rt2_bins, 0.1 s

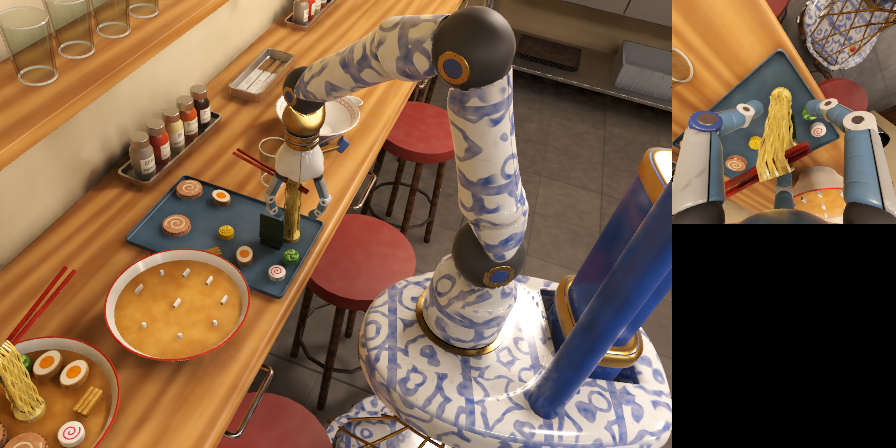R 375 -182 975, 0 -1 -100, -11 99 -1, 56, tips 0 -35 146, 31 18 146, -32 18 146. Base. Camera 324 642 1721, -3 -72 -69, -99 -7 11

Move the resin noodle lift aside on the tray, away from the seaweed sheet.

0 128 128 128 128 128 128 167 128 131 128 126 127 128 130 127 128 128 128 128
